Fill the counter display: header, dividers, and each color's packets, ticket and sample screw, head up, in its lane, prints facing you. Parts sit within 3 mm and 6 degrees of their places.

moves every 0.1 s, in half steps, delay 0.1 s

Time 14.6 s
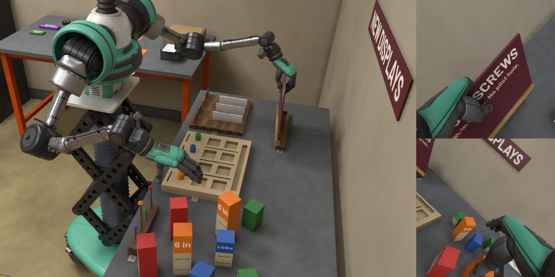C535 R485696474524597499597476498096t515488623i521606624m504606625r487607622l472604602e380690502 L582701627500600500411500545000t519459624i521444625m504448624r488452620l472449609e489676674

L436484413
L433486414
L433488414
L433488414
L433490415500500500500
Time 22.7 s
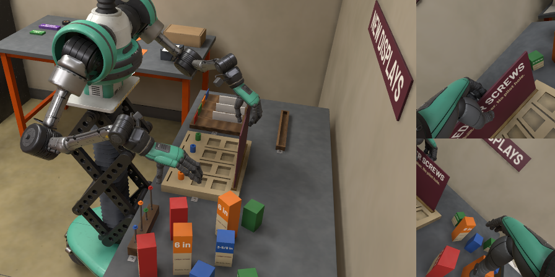C535 R485696474524597499597476498096t515488623i521606624m504606625r487607622l472604602e380690503 L540701568498600499410499544027t516474625i521432625m504432625r488433621l472432609e484685652

L490420542504518497500r500499500e525464539
L482458576506528496500
L478492598504536496500
L476514607504542496500
L476528607505544494500e454524607
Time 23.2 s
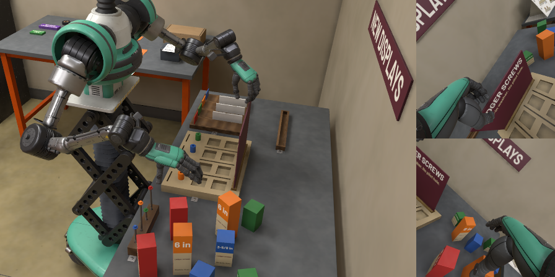C535 R485696474525597499597475498096t515488623i521606624m504606625r487607622l472604602e380690503 L536687585503600503423501564028t515475625i521432625m504432625r488432621l472430609e488679666

L475534604506546492500
L476540602504548491500
L479540601504550491500
L481544602504550491500
L483548601502550492500
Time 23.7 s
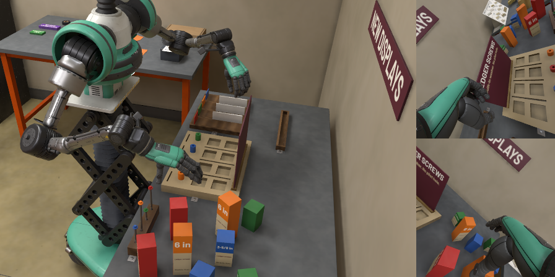C535 R485696474525597499597475498096t515488623i521606624m504606625r487607622l472604602e380690502 L530697612514599504458502591028t515475625i521432625m504432625r488431621l472430609e474681695

L489552599500550491500
L491554598500550491500
L498560595500548491500e449476544
L502564590498546490500
L507570586498546490500
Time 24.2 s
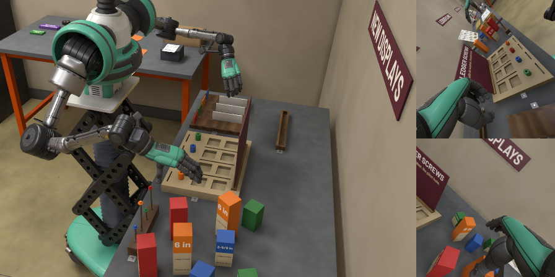C535 R485696474525597499597475498096t515488623i521606624m504606625r487607622l472604602e380690502 L529712638523597495502505600028t515475625i521432625m504432625r488431621l472430609e457672715

L508576582498544490500
L507582571497540492500
L506588556498536495500
L505580536498528495500
L503564517499516497500
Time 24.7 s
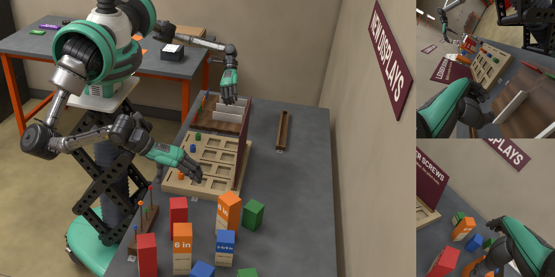C535 R485696474525597499597475498096t515488623i521606624m504606625r487607622l472604602e380690502 L531733656526595483537507592028t515475625i521432625m504432625r488431621l472430609e454676714

L500538504501508498500
hold
hold
L497510496t500498500i500501500m500501500r500501500l501502500
L496520496t500494500i500505500m500505500r500505500l501505500
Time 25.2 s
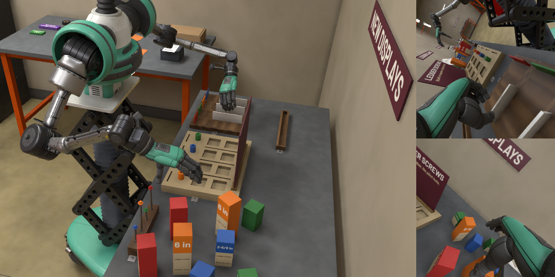C535 R485696474524597499597475498096t515488623i521606624m504606625r487607622l472604602e380690502 L531740657526595481543506590028t515475625i521432625m504432625r488432621l472430609e455680711

L496526496l500505500
L497526496t500494500i500505500m500505500r500505500l500505500
L499528497t499495500i500506500m500505500r500505500l500505500
L500526500t499495500i500505500m500505500r500505500l500505500
L499528502t500495500i500506500m500505500r500505500l500505500
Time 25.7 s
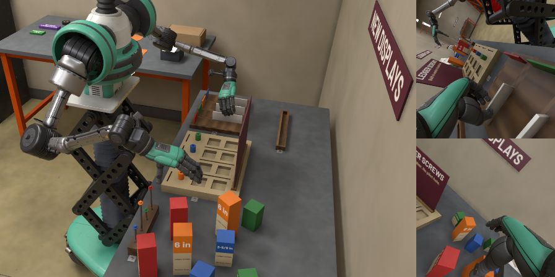C535 R485696474524597499597476498096t515488623i521606624m504606625r487607622l472604602e380690502 L530747656526595481542506590013t515467625i521439626m504439625r487439622l472437609e454683709

L500526500t500495500i500506500m500505500r500505500l500505500
L500522500t500495500i500506500m500505500r500505500l500506500
L500516500t500494500i500505500m500505500r500505500l500506500
L500510500t500498499i500503499m500503500r500506500l500505500
Lt502485494i499510496m500502498r500506500l500504500
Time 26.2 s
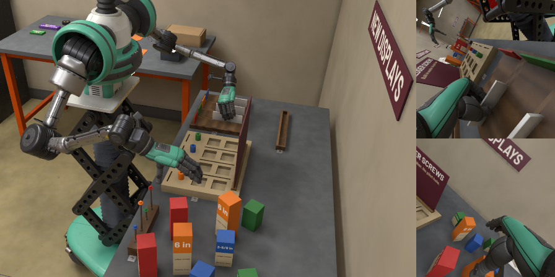C535 R485696474524597499597475498096t515488623i521606624m504606625r487607622l472604602e380690502 L530753656526595481542506590002t515462626i522444627m504446626r487446622l472446609e455685706

Lt503472487i498516493m500505496r500504500
Lt505463480i498521490m501508495
L500496500t505465481r501506497
L500480500i499522490r502507496l500501500
L498460495500498500500t504467482
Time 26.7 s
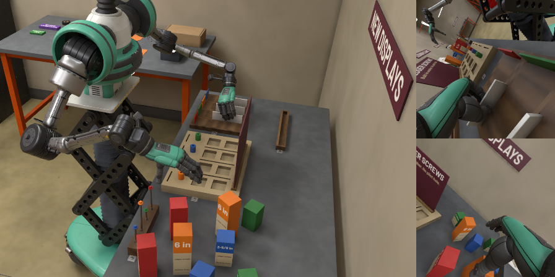C535 R485696474524597499597476498096t515488623i521606624m504606625r487607622l472604602e380690502 L530753656526595481542506590000t516459624i520445626m505447625r487450622l472449609e455685706

L492444467498498499500r501506497
L484440438494500499500r500505497
L480450414489500499500
L477464402487500500500
L474476394487500500500e503520481
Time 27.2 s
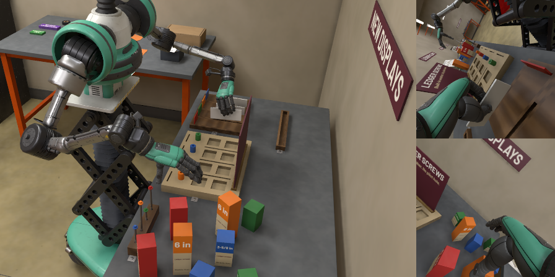C535 R485696474524597499597475498096t515488623i521606624m504606625r487607622l472604602e380690502 L527739642527593477542511590000t516459624i521444626m505447624r487451621l472450609e453683709

L477482393485500499500e505522476
L478486391485500499500
L483488391485498499500
L483490391485500499500
L485490390486500497500
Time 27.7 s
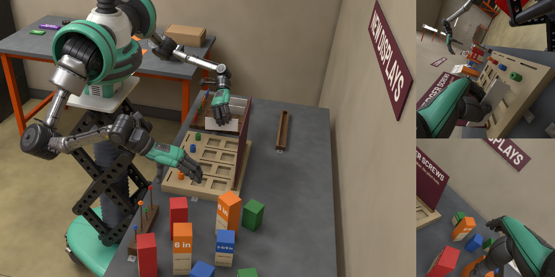C535 R485696474524597499597476498096t515488623i521606624m504606625r487607622l472604602e380690502 L521735612527590465541522588000t516459624i521444626m505447624r487451621l472450609e455690701

L487492391487500498500t503467483i498523489
L488494389487498498500
L488498389490498497500
L490498390494500499500
L490500390
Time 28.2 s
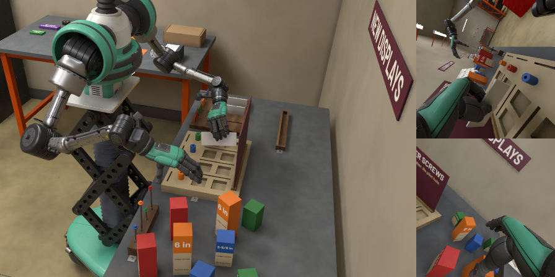C535 R485696474524597499597476498096t515488623i521606624m504606625r487607622l472604602e380690502 L517733582529585456541530586000t516459624i521444626m505447624r487451621l472450609e458699685

L490506390
L491518393
L492530404
L493540437t502467482i499524488
L496544471
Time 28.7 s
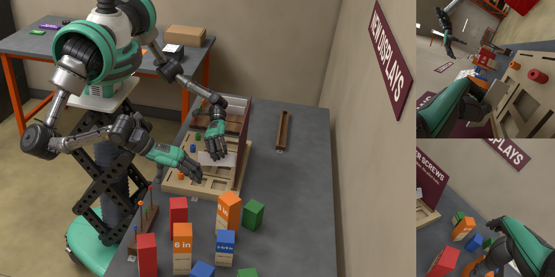C535 R485696474524597499597476498096t515488623i521606624m504606625r487607622l472604602e380690503 L515738554528585456542531586000t516459624i520444626m505447624r487451621l472450609e464702664

L499532493
hold
hold
hold
hold
L500502500504504502500
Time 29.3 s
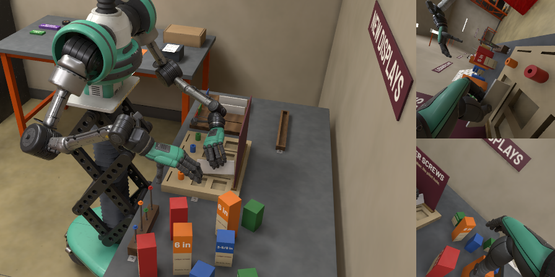C535 R485696474524597499597476498096t515488623i521606624m504606625r487607622l472604602e380690503 L515743552528585456541531586000t516459624i520445626m505447624r487451621l472450609e463703659

L503504499505510503500
L503508499504508502500
L500510500
L496508503
L493504505
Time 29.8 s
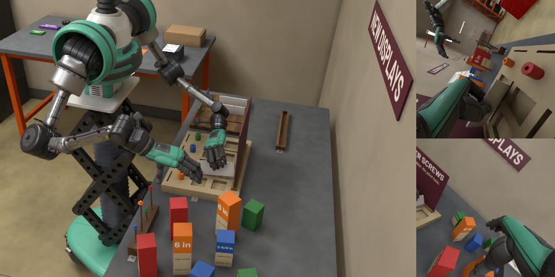C535 R485696474524597499597476498096t515488623i521606624m504606625r487607622l472604602e380690503 L515745552525587457545529584000t516459624i520445626m505447624r487451621l472450609e465702658

L492502507t501467483m499507497r502504498
L492502507
L490502506504500500500
L492502498514500498500
L494502490522500495500m501505498r500502499
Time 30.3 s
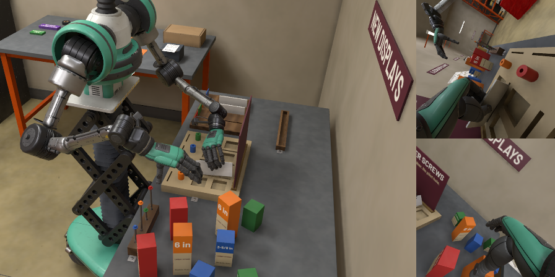C535 R485696474524597499597476498096t515488623i521606624m504606625r487607622l472604602e380690503 L513746553525587457545529585000t515459624i520444626m503448624r488451621l472450609e464702659

L495500487525500495500
L495502488524500496500
L495502487523500498500
L497504487522502500500
L502504492515500505500
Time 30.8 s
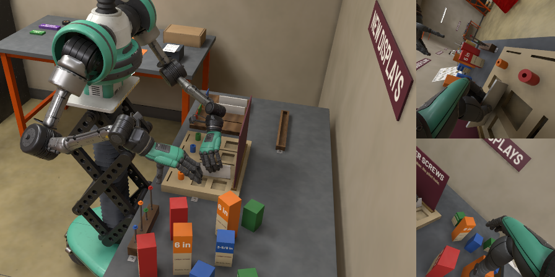C535 R485696474524597499597476498096t515488623i521606624m504606625r487607622l472604602e380690502 L511747551528593477546508589000t515460624i520445626m504447625r488451621l472450609e468699654

L504506497506500510500
L504508500502500510500
L504508500
L503510499
L502506501
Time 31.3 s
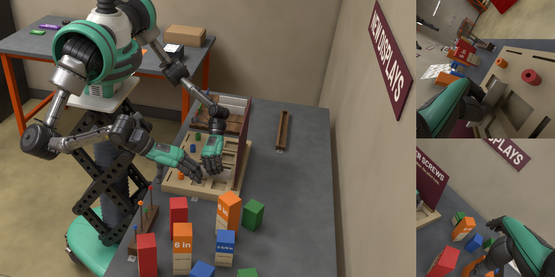C535 R485696474524597499597476498096t515488623i521606624m504606625r487607622l472604602e380690503 L512749550523596484545504589000t515459624i520445626m504447625r488450621l472450609e471697649

hold
hold
hold
Lt500483493i500513495m500503498r500502499
L500500500t499500500i500501500m500501500r500501500
